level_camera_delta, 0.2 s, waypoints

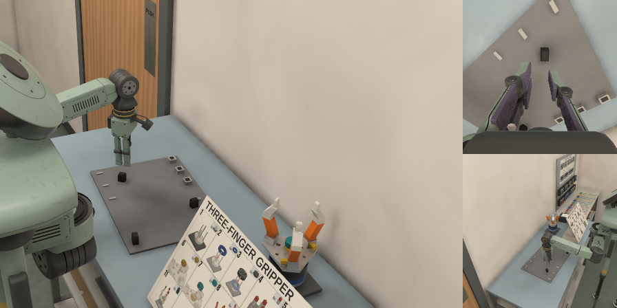R -246 910 1428, 0 100 -1, 19 1 98, 25. Base. Camera 1014, 5 52 85, 100 -9 0

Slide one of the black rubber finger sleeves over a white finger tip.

R489524510501500500500 B500500500
